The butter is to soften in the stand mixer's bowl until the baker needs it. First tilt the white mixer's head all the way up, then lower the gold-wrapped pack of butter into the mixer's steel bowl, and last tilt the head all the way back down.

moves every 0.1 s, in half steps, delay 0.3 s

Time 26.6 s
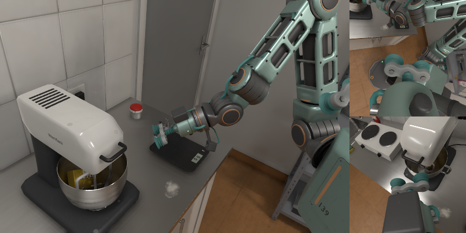C535 R502608380413547485483500599040e586523420 L567542334493574567581465547040e601537238

hold
hold
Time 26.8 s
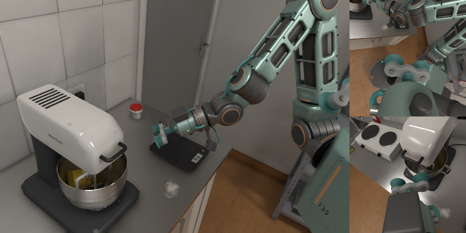C535 R502608380413547485483500599040e586523420 L567542334493574567581465547040e601537238

hold
hold
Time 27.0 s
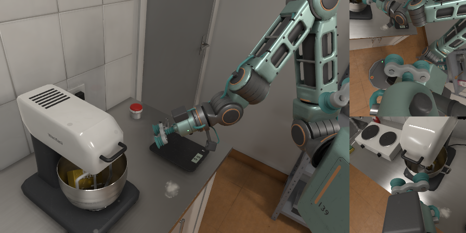C535 R502608380413547485483500599040e586523420 L567542334493574567581465547040e601537238

hold
hold
hold
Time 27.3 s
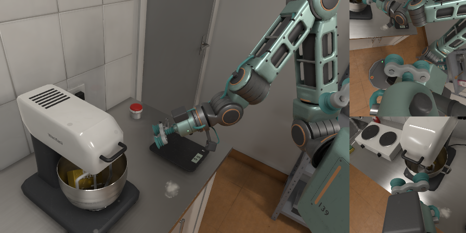C535 R502608380413547485483500599040e586523420 L567542334493574567581465547040e601537238

hold
hold
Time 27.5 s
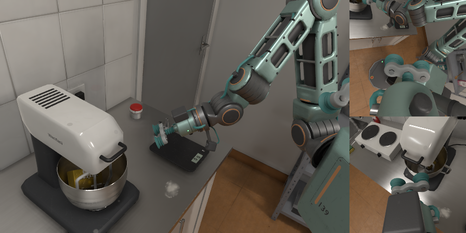C535 R502608380413547485483500599040e586523420 L567542334493574567581465547040e601537238

hold
hold
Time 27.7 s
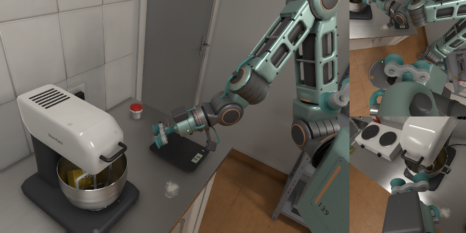C535 R502608380413547485483500599040e586523420 L567542334493574567581465547040e601537238

done
